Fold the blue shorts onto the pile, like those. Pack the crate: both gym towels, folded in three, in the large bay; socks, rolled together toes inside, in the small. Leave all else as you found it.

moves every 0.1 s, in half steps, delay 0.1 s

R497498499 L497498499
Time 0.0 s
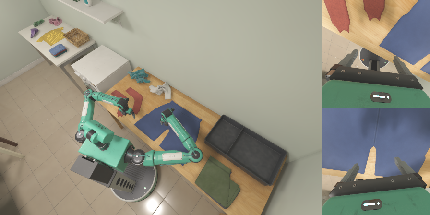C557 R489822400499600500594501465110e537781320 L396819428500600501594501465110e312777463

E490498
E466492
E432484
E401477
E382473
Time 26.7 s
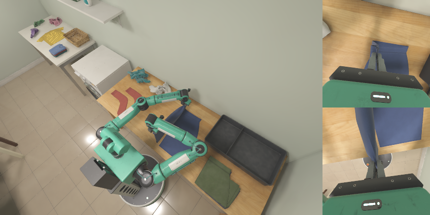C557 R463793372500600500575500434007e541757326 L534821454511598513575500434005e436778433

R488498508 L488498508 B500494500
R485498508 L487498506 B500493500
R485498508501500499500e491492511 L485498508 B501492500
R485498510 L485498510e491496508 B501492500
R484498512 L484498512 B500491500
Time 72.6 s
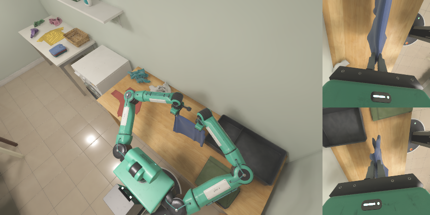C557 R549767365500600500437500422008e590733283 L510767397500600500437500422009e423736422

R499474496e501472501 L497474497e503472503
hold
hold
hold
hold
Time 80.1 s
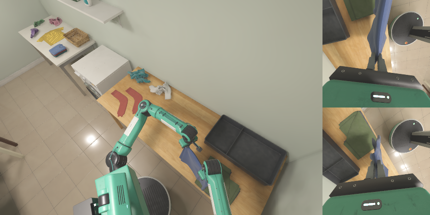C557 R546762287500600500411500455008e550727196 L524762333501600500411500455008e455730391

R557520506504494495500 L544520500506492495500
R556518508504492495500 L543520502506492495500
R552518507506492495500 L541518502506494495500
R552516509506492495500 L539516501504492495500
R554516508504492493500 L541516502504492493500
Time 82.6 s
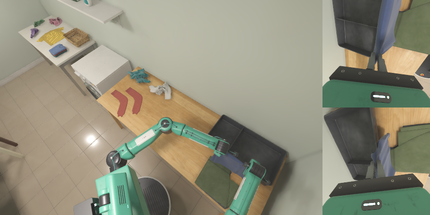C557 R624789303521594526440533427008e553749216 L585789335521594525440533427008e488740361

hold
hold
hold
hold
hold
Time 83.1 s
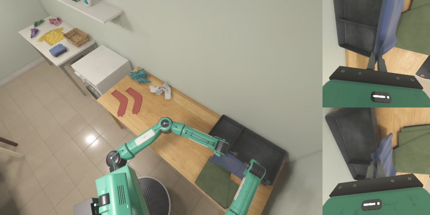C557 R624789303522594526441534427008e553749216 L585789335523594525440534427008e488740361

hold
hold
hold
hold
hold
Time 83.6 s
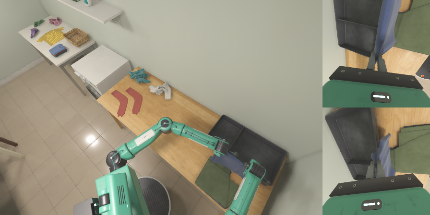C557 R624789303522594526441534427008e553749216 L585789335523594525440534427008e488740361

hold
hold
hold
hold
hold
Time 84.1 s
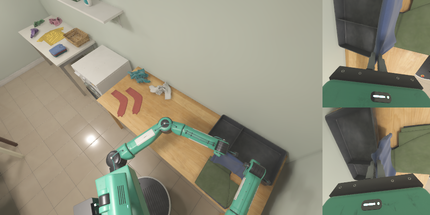C557 R624789303522594526441534427008e553749216 L585789335523594525440534427008e488740361

hold
hold
R498498499 L498500501
R506508508501500498500 L503510509502498499500e507502490
R512520516503500497500 L511520518503498497500
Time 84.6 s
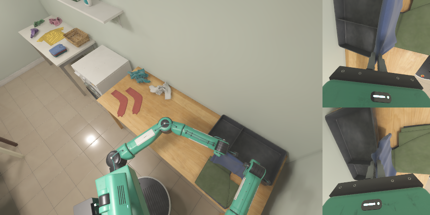C557 R624789303522594526441534427008e553749216 L585789335523594525440534427008e488740361

R515528519503500497500 L517524522503500497500
R515526519504500495500 L515528521505500497500
R505526510504500495500 L505526510506500495500
R496526499504500495500 L496526501
R492526491504500495500 L493526496503500497500
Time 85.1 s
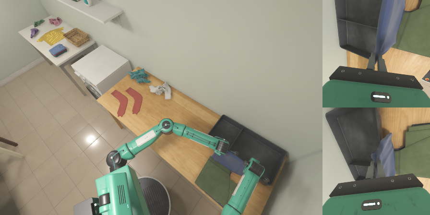C557 R628796308525593529442538428008e552753221 L589796339525593528441538428008e489743360

R491524489503500497500 L492526493504500495500
R486518485503500497500 L484518485
R478508477 L476510476502498499500
R471502471503500497500 L471506473504498499500
R470502468503500497500 L471504471503500497500
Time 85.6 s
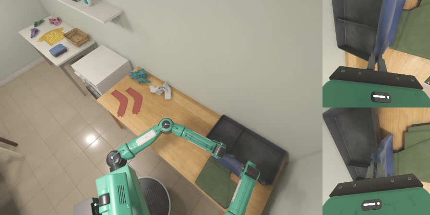C557 R625803304527591531443541429008e554757211 L586802336527591531443541429008e488746362

R472504469502500499500 L471504471503500497500e500496500
R473506471502500499500 L471506473e501496498
R471508471 L471508473502500499500e500504500
R470510468502500499500e500502456 L471512473e503504497
R470512468503500497500 L469512470502500499500
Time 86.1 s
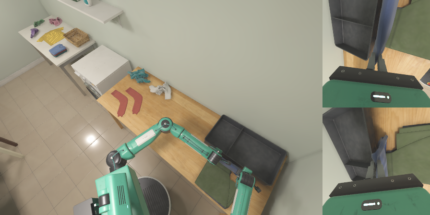C557 R618805296529590533443544430008e555758196 L579805328529590533443544430008e487745364

R468510466 L468512468
R468512466501500498500 L468512468503500497500
R473510471502500499500 L471512473
R482506482 L480508484
R492500493
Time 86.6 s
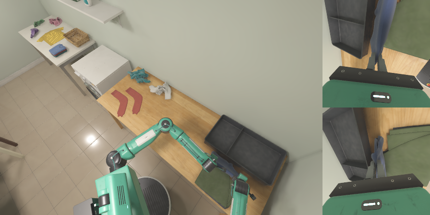C557 R611809288530588536444547431008e554759183 L571809320531588535444547432008e487745363

hold
hold
hold
hold
hold
R497498497 L494498498
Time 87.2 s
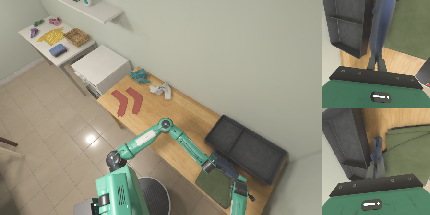C557 R610809287530588536444547431008e554759182 L571809319531588535444547432008e487745363

R487510488501500496500 L485510487502498499500
R476524474504500495500 L476524476503498497500
R472530467504500495500 L472532469506500495500
R472530467504500495500 L470532468506500495500
R472532469506500495500 L471532471506500495500e511512484
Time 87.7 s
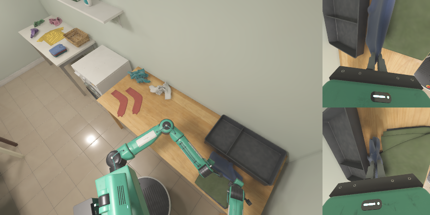C557 R606815281533587538446550432008e553761175 L566815313533587538445550433008e488747362

R472532469 L471532471e511510483
R472532469503500497500 L471532471503500497500
R471532471504500495500 L471530473506500495500
R473530473504500495500 L473530473
R476532474503500497500 L478530477503498497500
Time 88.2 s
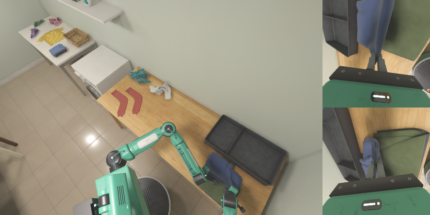C557 R599824273536584541448554434008e549766164 L559824305536584541447554435008e491751358

R480532477503500497500 L479532479503498497500
R480532477503500497500 L479532479505500497500
R480530477503500497500 L478530481505500497500
R478530477505500497500 L477530479503500497500
R478530477503500497500 L477532479503500497500
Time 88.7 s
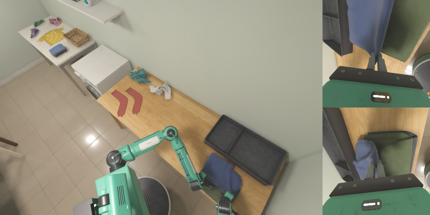C557 R594834267538582544449558436007e546770156 L555833299538581544449558437008e494756353

R481526480503500497500 L480528482503500497500
R489516488 L486516490
L493504496
hold
hold
hold
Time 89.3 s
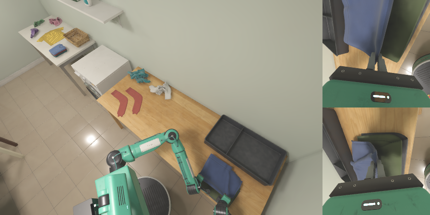C557 R591839263539580546450560438008e543773151 L552839295539580545450560438008e495760350

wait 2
R490504493504500495500e496502493 L489506495506500495500e505500485
R484512485507500492500e493502489 L481514486509500492500e510506474
R481516480509500492500e483516474 L479516479509500492500e511512470
R481516480509500492500e481520473 L480516482509500492500
R482516482506500493500 L483514487508500494500
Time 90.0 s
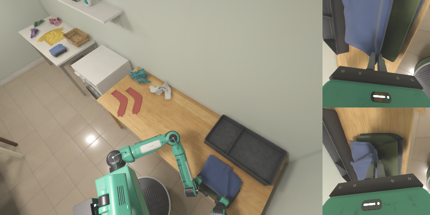C557 R589841261542576549452565440008e541774147 L549841293543576548452565440008e497761346

R485508487506500493500 L485508487506498495500
R487506488506500495500 L484508489506498495500
R487506488506500495500 L484508489506500495500
R492502491 L490504493
R495500496
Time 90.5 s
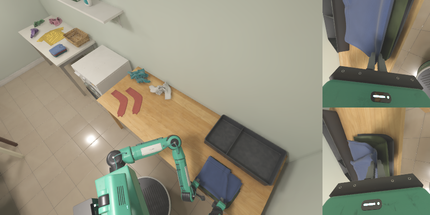C557 R585844257546571553456570444008e536778141 L546844289547571553456570444008e499764340

hold
hold
R498500499498502499505 L498498499500500500505
R499498498 L496498499
R498496499500500500507 L496498501500500500509
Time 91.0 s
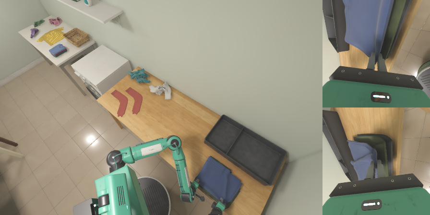C557 R585845256546571553456571445013e536778141 L546845289547571553456571445011e499764340

L496496501
R496496501500500500510 L498496501500500500510
L498496499
R494496498 L495496496
R488490490 L487492488498500501500
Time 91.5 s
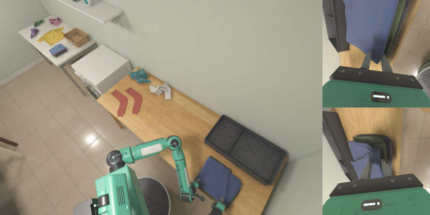C557 R585845256546571553456571445030e536778141 L545844288547571553456571445030e499764340

R480484482498500501500 L480486482
R477482479495500503500 L477482479497500503500
R477482479495500503500 L478482477495500503500
R477482479497500503500 L477484479495500503500
R477482479496500505503 L478482481495498503503
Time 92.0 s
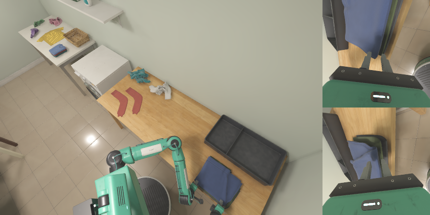C557 R581841251545573551455568443030e533775136 L541841283545573551454568443030e499763338

R481472488489500509500 L481470488491498508500
R482458497483500514504e508488507 L481458494485500514504e491478531
R482454503480500517500e521468521 L481454501480500517500e488476540
R479456502480500517503e524458524 L480456503480500517503e487480544
R480452503480500517500 L480454503480500517500
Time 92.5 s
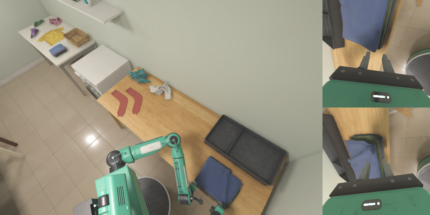C557 R576833248537582543448557436037e534770136 L536833280537582543448557436037e498760344

R481456501480500517500 L484456499481500515500
R489472501488500511500 L490474499489500509500
R496490501 L496492501497500503500
hold
hold
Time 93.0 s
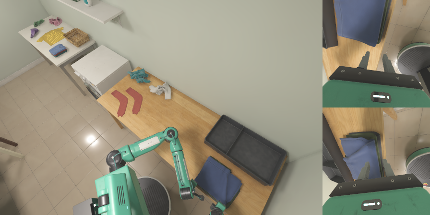C557 R572825248528591532443542430040e538764140 L533825280528591532443542430040e495757351

hold
hold
L495498503
R495496503 L494498505
hold
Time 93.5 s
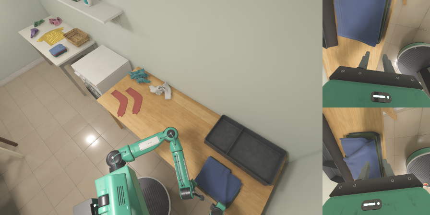C557 R572825248528591532443542430040e538764140 L533825280528591532443542430040e495757351

hold
hold
R485490495496490501503 L478490531495492503503
R471484491489480503504 L458484563490486505505
R464478494486478504500 L449480579488484505500
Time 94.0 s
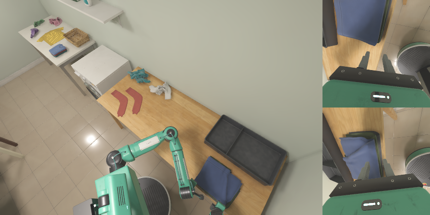C557 R571824248526591532445541428043e537763140 L531824283526591531444541428043e493757354

R464478496488478505503 L448480576488482505500e447494580
R467480490488478505500 L451480573488482505500
R468482488486478504500 L452480571488484507504
R467482490486478504500 L451482573489482507500
R467480492488478505504 L451482575490482505500
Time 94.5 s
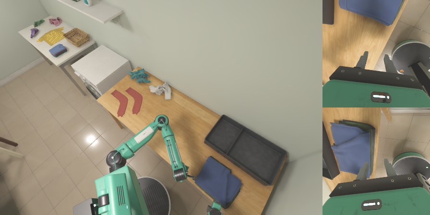C557 R562819245517595525460530413047e537760140 L518819304518596523455529416049e477756378

R467480492488478505500 L451482575488482505500
R465480492488478505500 L451482575488484507505e411494568
R465480492486478504500e507484511 L451480573489484507500
R467480490486480504505e509480513 L451480573490482505500e454492530
R467480490488480505500 L451482573488482505500e399504552
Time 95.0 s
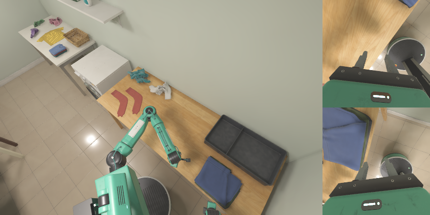C557 R554814243509598516479518404051e538757141 L505814324509598515468517407054e455755396

R469480493488476505500 L454482576486484504504e390506549
R466480494486476504500 L452480578488484505500
R465482490486478504504 L451482573490484505500
R467480490488478505500 L451478573488482505500
R469482491488480505500 L455482568490484505500
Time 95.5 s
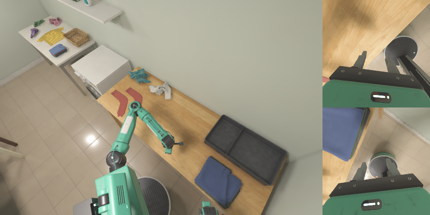C557 R545809240502600505499505400060e540753143 L492809344503600505483505402058e426755408

R481488494 L471490541494490505500
R493496496498496501500 L490496514498496501503
R501500496
hold
hold
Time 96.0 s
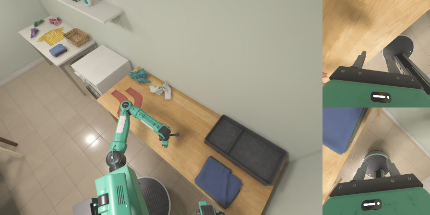C557 R541807239500600500509500400060e541752145 L486807354500600499491499400061e411756410

L498498499
hold
hold
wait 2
L499498496
R499500498
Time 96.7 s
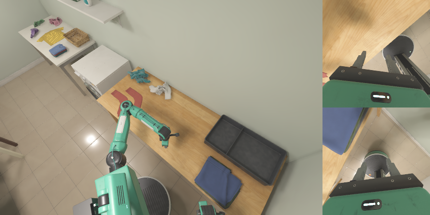C557 R541807239500600500509500400060e541752145 L486807354500600500491500400061e412756410

R499500496
L499498498
hold
hold
B500501500
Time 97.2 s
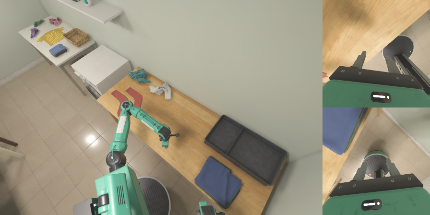C557 R541807238500600500509500400060e541752145 L486807353500600500491500400061e412756410

B501506503
B503514507
L497500503500500500500 B504523510
L498502508 B505530513
B507537517
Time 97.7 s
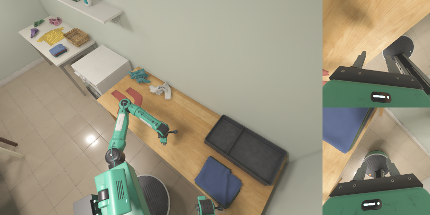C557 R540807248500600500511500401060e541752153 L482807362500600500493500400061e408756416

B508544520
B508550523
B509555526
B510559528
B511564529
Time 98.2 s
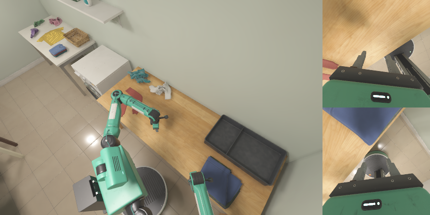C557 R531807285500600500520500402060e541752188 L464807393500600500502500400061e388756439

B511566530
B511569532
B511568532
B512570533
B512569532
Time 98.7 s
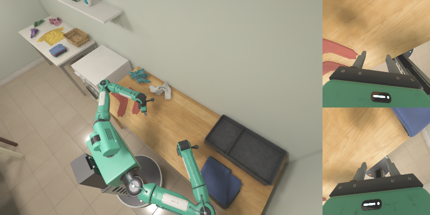C557 R515807335500600500531500405060e536752238 L435807434500600500514500401061e354756470

B511567530
B510564529
R498498496 B510560528
B509556526
B508551523
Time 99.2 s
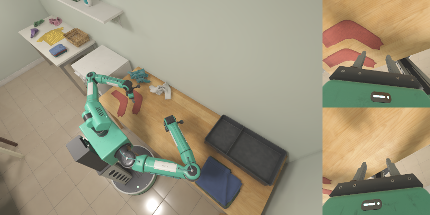C557 R494807380500600500542500409060e526752288 L403807470500600500525500403061e318756497

B508545521
B507538518
B506532515
B504524511
B503516508
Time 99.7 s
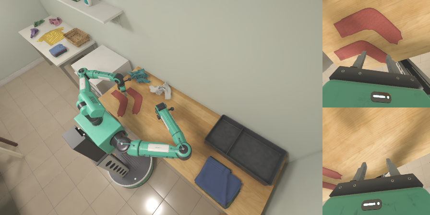C557 R478807407500600500548500412060e516752319 L382807490500600500532500405061e293756512

B501508504
hold
hold
hold
hold
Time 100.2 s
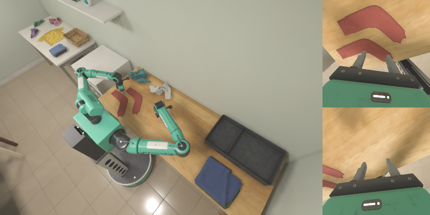C557 R476807410500600500549500413060e514752325 L379807492500600500533500405061e288756514

hold
R498494499 L498494499
R500480497e500482503 L500480497e503482500
R500464497e500468503 L500464497e503468500
R498454499e500462503 L498454499e504462501
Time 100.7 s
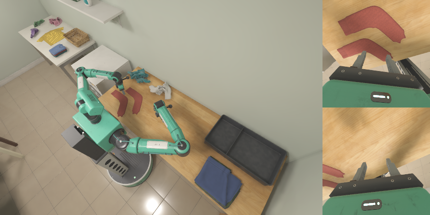C557 R476805410500600500549500413060e514750325 L379805493500600500533500405061e288754514

R497456497e500464503 L498456499e504464501
R498460499e500464503 L498460499e502464501
R498466499e500466503 L497466497e502468501
R498464499e500466503 L498464499e502466501
R498466499e500468503 L498466499e504468501
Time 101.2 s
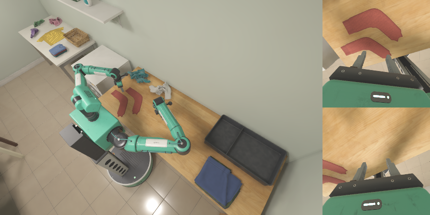C557 R476793410500600500549500413060e514740325 L379793493500600500533500405061e288744514

R498470499e500472503 L500470497e503470503
R498474499e502474501 L500474497e503472503
R500484497e500478503 L498484499e502478501
hold
hold
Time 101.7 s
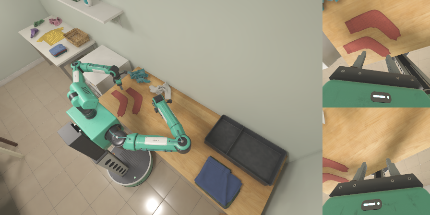C557 R476787410500600500549500413060e514732325 L379787493500600500533500405061e288736514

R498498499
hold
hold
E513502
E536507
E557511
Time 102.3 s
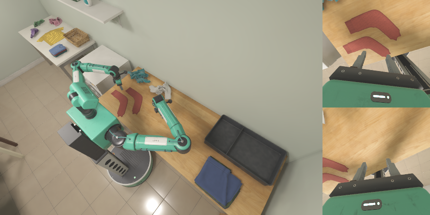C557 R476787410500600500549500413060e514732325 L379787493500600500533500405061e288736514

E562512
E546508
hold
hold
hold
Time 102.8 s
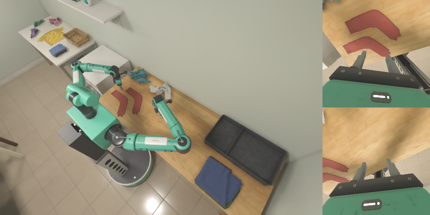C557 R476787410500600500549500413060e514732325 L379787493500600500533500405061e288736514

hold
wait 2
R495510532502496499505
R492524565503492498510
R491530578501492497500
R492528579502492496505
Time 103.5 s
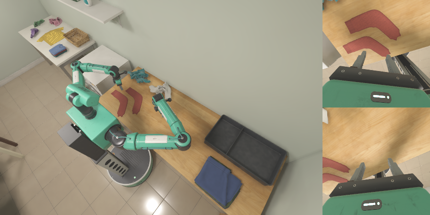C557 R475790417501600501551500414070e514733332 L379787492500600500533500405061e288736514

R492526575503490498500
R491528573503490498505
R492528575505492497500
R493528574504492495505e488506573
R493528574502490496500
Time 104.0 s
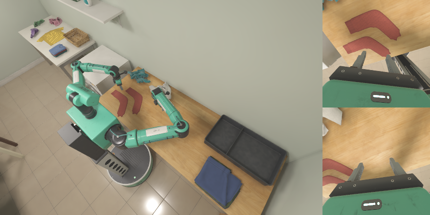C557 R473798439503600503558500419080e513736354 L379787493500600500533500405061e288736514

R493528577503490498505
R493528577503490498500
R493528577505490497505
R493528574505492497500
R492528572503492498505
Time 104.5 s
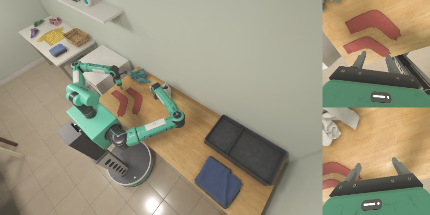C557 R472806461506600505565500424095e508740373 L379787493500600500533500405061e288736514

R492528575502490496500
R493528577504490495505
R495528575505492497500
R493528574505492497505
R495528573503490498500
